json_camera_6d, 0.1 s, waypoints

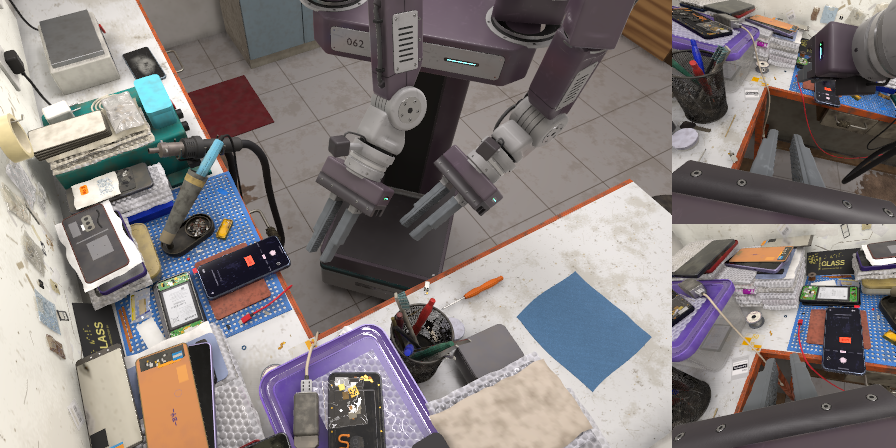R -25 42 764, -45 85 25, -76 -52 39, 19. L 134 5 800, -71 65 26, -47 -72 50, 20. Camera 757, 0 -57 -82
{"right": {"position": [-0.025, 0.042, 0.764], "rotation": [-0.461, 0.019, -0.887, -0.762, -0.520, 0.385], "gripper": 0.019}, "left": {"position": [0.134, 0.005, 0.800], "rotation": [-0.516, -0.234, -0.824, -0.473, -0.724, 0.502], "gripper": 0.020}}

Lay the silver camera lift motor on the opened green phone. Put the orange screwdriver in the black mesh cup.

{"right": {"position": [0.036, 0.054, 0.775], "rotation": [-0.386, 0.014, -0.922, -0.826, -0.451, 0.339], "gripper": 0.019}, "left": {"position": [0.193, 0.015, 0.801], "rotation": [-0.508, -0.213, -0.835, -0.507, -0.709, 0.489], "gripper": 0.020}}
